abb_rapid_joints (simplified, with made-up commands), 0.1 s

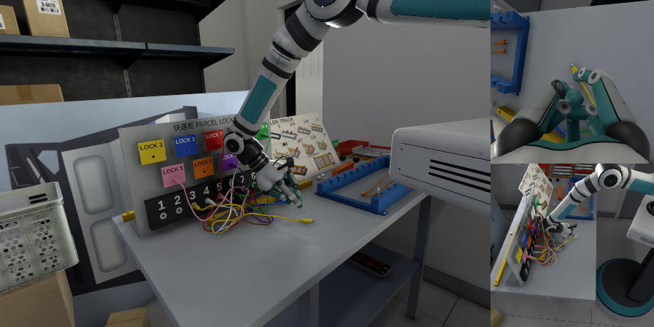R joints -34 64 78 -21 75 -19, 506 200 66, -26 -59 -77, 32 70 -64, 25, tips 0 16 122, 15 -5 147, -15 -21 74, 12 -15 97, -16 -5 147. Torso joints 765. Base. Camera -130 504 386, 94 -23 -27, -26 -96 -7
MoveAbsJ [-34.0,63.9,77.7,-20.5,74.8,-19.5], v10, fine, tool0;
g_MoveTo 24.7;
Set_thumb [0.0,16.4,122.0];
Set_index [15.4,-5.4,147.0];
Set_middle [-14.9,-20.6,74.2];
Set_ring [12.3,-14.7,96.9];
Set_little [-15.6,-5.3,146.8];
Set_torso [765.1];
Set_base [0.0,0.0,0.0];

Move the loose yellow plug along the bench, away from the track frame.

MoveAbsJ [-33.5,65.1,78.7,-21.1,72.5,-18.9], v150, fine, tool0;
g_MoveTo 31.6;
Set_thumb [0.0,28.4,101.4];
Set_index [15.5,-5.4,147.0];
Set_middle [-13.1,-18.1,89.7];
Set_ring [12.0,-16.8,93.2];
Set_little [-15.6,-5.4,146.9];
